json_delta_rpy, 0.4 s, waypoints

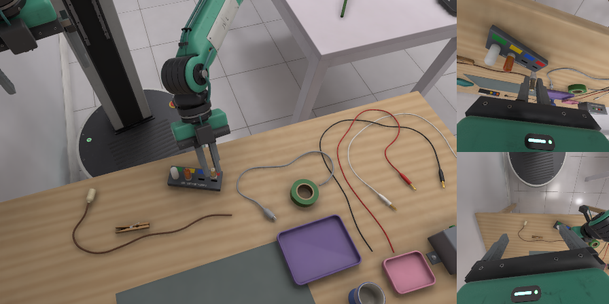R 408 -116 300, 0 0 -100, 0 100 0, 110. L 584 83 61, 60 -8 -80, 12 99 0, 15. Camera 874 -44 684, -43 25 -87, 49 87 1

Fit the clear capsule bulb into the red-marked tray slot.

{"right": {"position": {"x": -0.5, "y": 0.0, "z": 0.2}, "rotation": {"roll": 0.0, "pitch": -0.1, "yaw": 0.0}}, "left": {"position": {"x": -0.7, "y": -0.1, "z": -2.5}, "rotation": {"roll": 0.1, "pitch": 0.0, "yaw": -0.1}, "grip": 0.09}}
